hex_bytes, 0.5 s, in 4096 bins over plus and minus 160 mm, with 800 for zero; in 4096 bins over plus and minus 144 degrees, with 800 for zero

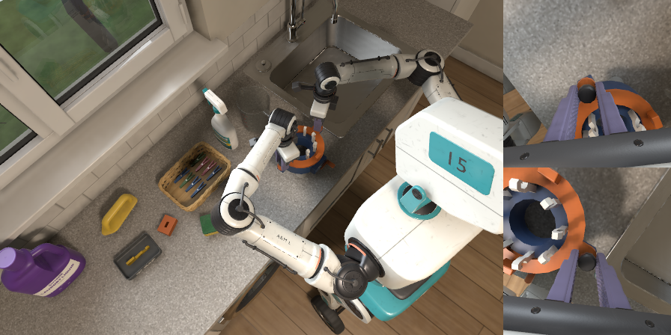R 150 1100 666, 0 100 0, 34 0 94, 27. L 18 1100 522, 0 100 0, -46 0 89, 26. Base. Camera 1211, -7 91 42, 100 8 0

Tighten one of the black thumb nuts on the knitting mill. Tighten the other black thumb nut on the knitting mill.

8008008008007FF8DAFF18008008008007FF8D7FFF800800800
